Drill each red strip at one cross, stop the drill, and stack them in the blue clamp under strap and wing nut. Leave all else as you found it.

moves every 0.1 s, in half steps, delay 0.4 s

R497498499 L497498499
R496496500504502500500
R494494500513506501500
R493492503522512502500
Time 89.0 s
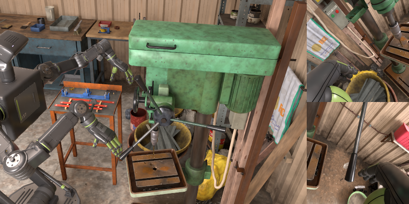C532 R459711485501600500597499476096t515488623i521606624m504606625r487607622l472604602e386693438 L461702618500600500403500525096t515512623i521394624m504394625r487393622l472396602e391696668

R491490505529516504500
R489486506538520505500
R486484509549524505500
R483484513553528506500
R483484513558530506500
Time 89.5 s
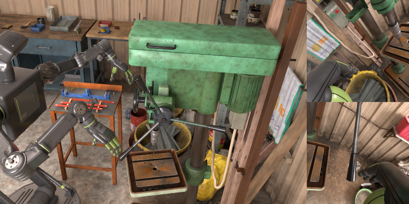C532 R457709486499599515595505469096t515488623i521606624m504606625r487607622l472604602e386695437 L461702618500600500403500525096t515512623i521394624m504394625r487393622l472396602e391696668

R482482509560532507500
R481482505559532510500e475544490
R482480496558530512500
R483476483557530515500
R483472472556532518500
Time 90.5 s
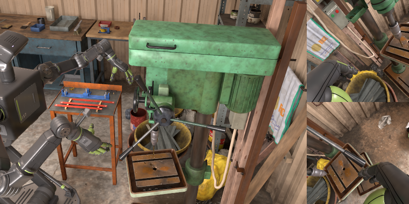C532 R451697489519542589565562457096t515488623i521606624m504606625r487607622l472604602e373710431 L461702618500600500403500525096t515512623i521394624m504394625r487393622l472396602e391696668

R470480447556528524500e446530488
R466480442556526524500e443528489
R464480439556526524500e441524490
R465480441557526526500
R460482440557524526500
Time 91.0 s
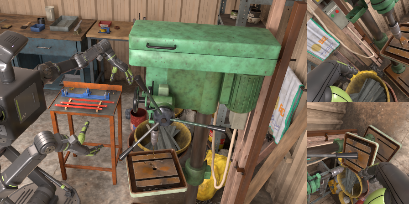C532 R445689479541498591541590484096t515488623i521606624m504606625r487607622l472604602e360718426 L461702618500600500403500525096t515512623i521394624m504394625r487393622l472396602e391696668

R455484438557522526500
R446486437557520526500
R439486435559520525500
R437488434559518525500e435530514
R435488435559518525500e443530519
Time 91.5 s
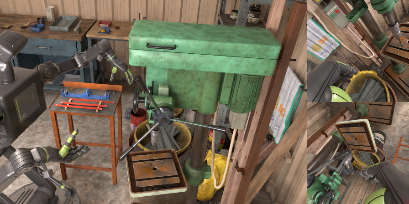C532 R436683462566466567520594528096t515488623i521606624m504606625r487607622l472604602e344724424 L461702618500600500403500525096t515512623i521394624m504394625r487393622l472396602e391696668

R430486439559516527500e445528523
R421484444559514527500
R415484451559512525500
R416484457555510522500
R424486462548508519500
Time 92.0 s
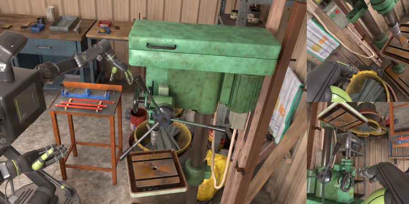C532 R418680441586457527508564576096t515488623i521606624m504606625r487607622l472604602e322732427 L460702618500600500403500525096t515512623i521394624m504394625r487393622l472396602e391696668

R438488470540506515500
R454490479530504512500 L500498500
R467494485520504508500
R481496490512502504500
hold
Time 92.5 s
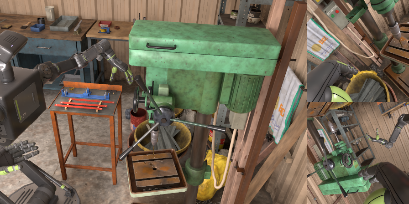C532 R397676429595469500507523597096t515488623i521606624m504606625r487607622l472604602e309737434 L460702618500600500403500525096t515512623i521394624m504394625r487393622l472396602e391696668

hold
hold
hold
R500498500 L500498500
R500488500e500490500 L500488500e500490500
R500472500e500474500 L500472500e500474500
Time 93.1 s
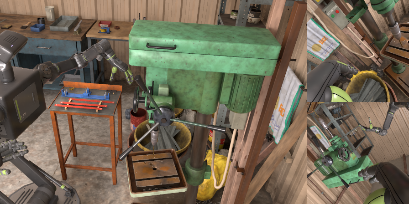C532 R392676426596473496508512599096t515488623i521606624m504606625r487607622l472604602e306737435 L460702618500600500403500525096t515512623i521394624m504394625r487393622l472396602e391696668

R500458500e500460500 L500456500e502462499
R500448500e500452496 L500448500e506458498
R500448500e500454496 L502450499e506458498
R500454500e501456497 L499454498e504460499
R500458500e500460500 L500458500e500460500
R500460500e499462503 L500460500e498460501
